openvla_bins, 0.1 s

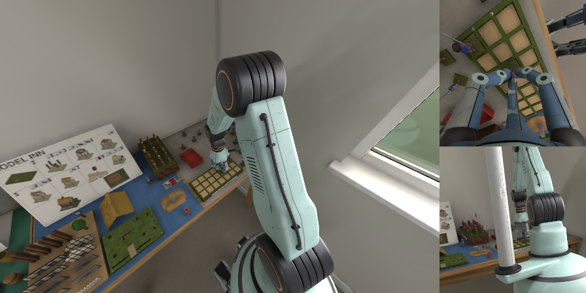R 10 114 783, 12 72 68, -35 68 -65, 5, tips 0 -11 146, 11 6 147, -7 4 146. Base. Head -41 46. Camera 698, 0 -70 -72

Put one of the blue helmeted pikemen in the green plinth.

128 128 128 128 128 128 0 128 128 128 128 128 128 128 128 128 128 128 128 128 128
